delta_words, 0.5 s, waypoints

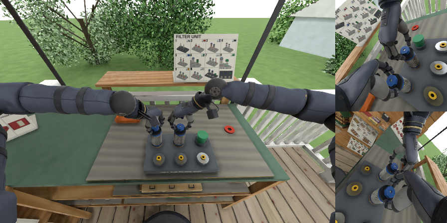R 59 392 332, 1 100 0, -99 1 14, 43, tips 15 18 124, 24 75 126, 6 76 125, -10 40 64, -22 40 57. L -56 393 328, -1 100 0, -59 -1 -80, 43, tips 14 -18 124, 24 -76 126, 6 -76 125, -10 -41 63, -22 -40 57. Base. Head 3 42. Camera 1409, 0 67 74, 100 0 0

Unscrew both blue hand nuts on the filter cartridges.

R right 0 cw 43 close 1t500500500i500500500m500500500r500500502l501499503 L up 1 away 1 cw 43 tipright 1 close 1t500500500i500500500m500500500r500501503l500500502
